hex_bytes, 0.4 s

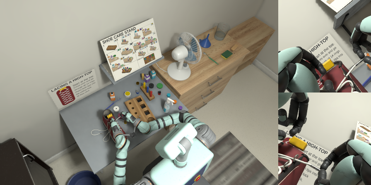R -92 1353 692, -79 49 37, -32 -84 45, 0, tips 15 32 90, 16 44 92, 6 37 57. L -137 1336 628, -22 76 62, 45 64 -62, 6, tips 15 -26 90, 15 -53 92, 6 -36 62. Base. Camera 1505, 2 83 55, 100 -3 0

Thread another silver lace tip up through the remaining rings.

81E83279980460E7B3FFF8008008008008008008008008008A77CF7CB7E8AF0835ED6800800800800800800800800800800800800
